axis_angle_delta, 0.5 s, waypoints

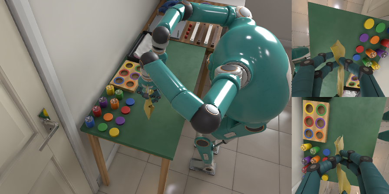R 412 193 206, 11 -9 -99, -98 -15 -9, 0, tips 0 -5 141, 12 5 143, -12 3 144. L 393 343 189, 3 -10 -99, 99 13 2, 3, tips 0 5 143, 12 -24 147, -12 -8 146. Base. Camera 181 1010 1009, 21 -62 -76, -94 -33 1

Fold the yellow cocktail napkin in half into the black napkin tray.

right position: 1.6 -5.2 2.1; rotation: -0.55 -0.47 0.70 10.2; thumb: 0.0 2.1 -1.3; index: 0.0 -1.5 -0.8; middle: 0.0 -2.1 -1.2
left position: 0.0 -6.0 0.6; rotation: -0.65 -0.24 0.72 9.2; gripper: 0.2; thumb: 0.0 0.0 0.0; index: 0.0 0.0 0.0; middle: 0.0 0.2 -0.1
base: 0.0 0.0 0.0
